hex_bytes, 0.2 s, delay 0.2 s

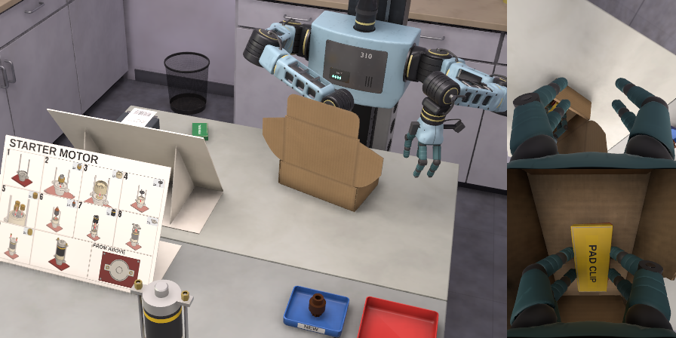R 248 1085 1587, 0 100 0, 53 0 85, 44, tips 19 -29 131, 19 31 131, -19 31 131, -19 -29 131. L 456 966 1469, -7 100 5, 14 6 -99, 65, tips 19 41 131, 19 -41 131, -19 -41 131, -19 40 131. Base. Camera 1124, 2 56 83, 100 -3 0

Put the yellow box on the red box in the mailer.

7FA7F97FE8008008005E58007398018008CE8028008CE80280072A8028008008008008008006AC800800800800800800800800800800800800800800800
